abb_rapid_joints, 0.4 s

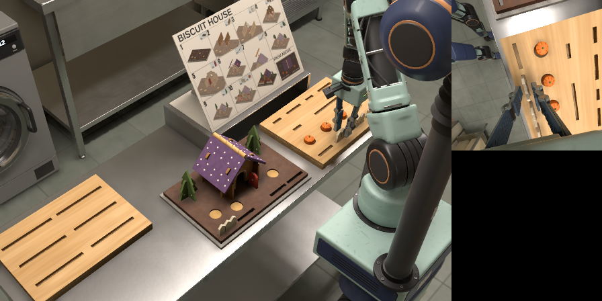R joints 24 40 -24 115 30 30 21, 348 -309 66, 0 -1 -100, 100 1 0, 26. Torso joints 451. Base. Camera -288 825 1196, 50 -51 -70, -71 -71 0
MoveAbsJ [24.3,40.3,-23.7,114.5,29.9,30.4,20.6], vmax, fine, tool0;
g_MoveTo 26.0;
Set_torso [451.2];
Set_base [0.0,0.0,0.0];

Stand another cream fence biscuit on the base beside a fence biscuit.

MoveAbsJ [24.6,40.3,-23.6,114.6,30.0,30.2,20.4], vmax, fine, tool0;
g_MoveTo 8.0;
Set_base [0.0,0.1,0.0];
